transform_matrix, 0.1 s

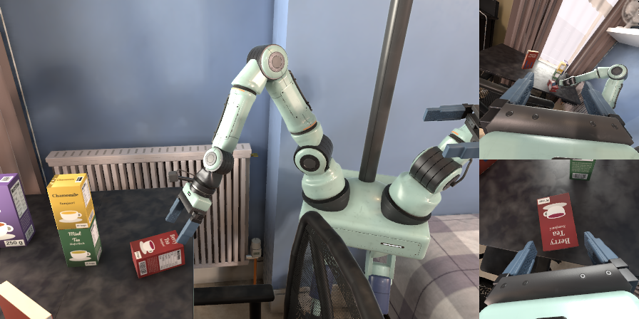R 267 -498 891, 38 -43 -82, -74 -67 1, 94. L 261 88 1253, 29 -96 -7, -90 -29 33, 94. Camera 1016 -91 1530, -85 -26 -45, -29 96 1
right matrix: 0.554 -0.740 0.382 0.267 -0.602 -0.673 -0.430 -0.498 0.575 0.008 -0.818 0.891; gripper: 0.094
left matrix: 0.335 -0.898 0.286 0.261 0.031 -0.292 -0.956 0.088 0.942 0.329 -0.070 1.253; gripper: 0.094

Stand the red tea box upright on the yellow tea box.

right matrix: 0.555 -0.740 0.381 0.266 -0.602 -0.673 -0.430 -0.498 0.574 0.009 -0.819 0.890
left matrix: 0.335 -0.898 0.285 0.261 0.031 -0.292 -0.956 0.088 0.942 0.329 -0.069 1.253
